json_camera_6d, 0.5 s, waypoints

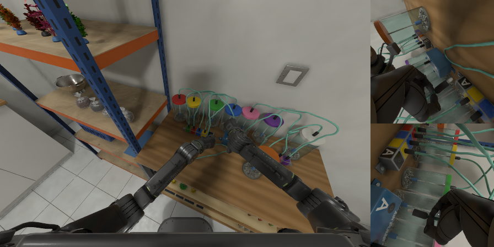R 270 13 694, 64 -6 77, -59 -68 44, 0, tips 15 31 91, 16 44 93, 5 38 52, -8 37 47, -19 36 43. L 121 75 675, 9 -43 90, -99 -17 2, 0, tips 15 -30 90, 16 -44 92, 5 -38 53, -9 -36 47, -18 -35 43. Base. Head 0 49. Camera 672, 0 -66 -75
{"right": {"position": [0.270, 0.013, 0.694], "rotation": [-0.497, 0.730, 0.469, -0.588, -0.681, 0.437], "gripper": 0.000, "thumb": [0.015, 0.031, 0.091], "index": [0.016, 0.044, 0.093], "middle": [0.005, 0.038, 0.052], "ring": [-0.008, 0.037, 0.047], "little": [-0.019, 0.036, 0.043]}, "left": {"position": [0.121, 0.075, 0.675], "rotation": [-0.143, 0.887, 0.439, -0.985, -0.170, 0.022], "gripper": 0.000, "thumb": [0.015, -0.030, 0.090], "index": [0.016, -0.044, 0.092], "middle": [0.005, -0.038, 0.053], "ring": [-0.009, -0.036, 0.047], "little": [-0.018, -0.035, 0.043]}, "base": [0.000, 0.000, 0.000], "head": [-0.001, 0.849]}

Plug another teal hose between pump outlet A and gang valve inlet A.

{"right": {"position": [0.271, 0.013, 0.693], "rotation": [-0.495, 0.728, 0.475, -0.585, -0.683, 0.437], "gripper": 0.000, "thumb": [0.020, 0.058, 0.068], "index": [0.023, 0.019, 0.066], "middle": [0.005, 0.039, 0.051], "ring": [-0.008, 0.037, 0.047], "little": [-0.018, 0.036, 0.043]}, "left": {"position": [0.121, 0.076, 0.675], "rotation": [-0.143, 0.887, 0.439, -0.985, -0.170, 0.022], "gripper": 0.000, "thumb": [0.019, -0.054, 0.072], "index": [0.022, -0.021, 0.071], "middle": [0.005, -0.037, 0.053], "ring": [-0.009, -0.036, 0.047], "little": [-0.018, -0.036, 0.043]}, "base": [0.000, 0.000, 0.000], "head": [0.001, 0.848]}
